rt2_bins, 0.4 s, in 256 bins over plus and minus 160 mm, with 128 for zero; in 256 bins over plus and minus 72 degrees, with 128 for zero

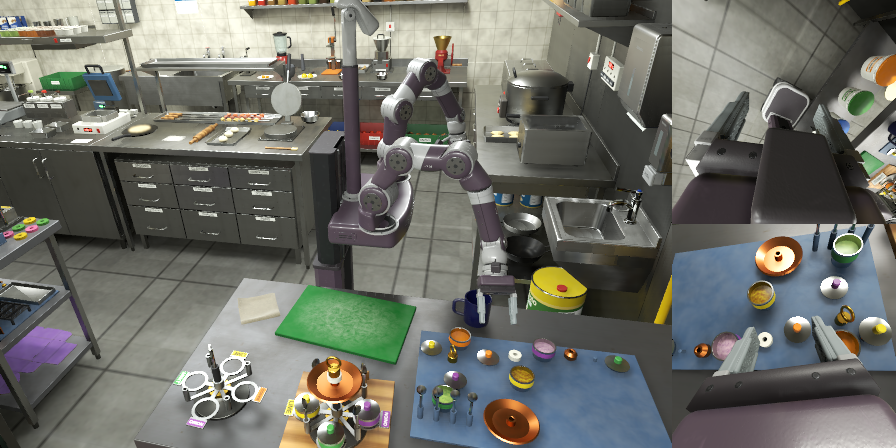R 435 -421 125, 9 -72 -69, -99 -13 0, 74. L 318 388 233, 18 -11 -98, 32 -93 16, 94. Base. Camera 275 -1512 1041, -23 84 -50, 97 23 -5

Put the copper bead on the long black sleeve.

0 203 144 115 128 128 136 54 128 128 128 128 128 128 0 128 128 128
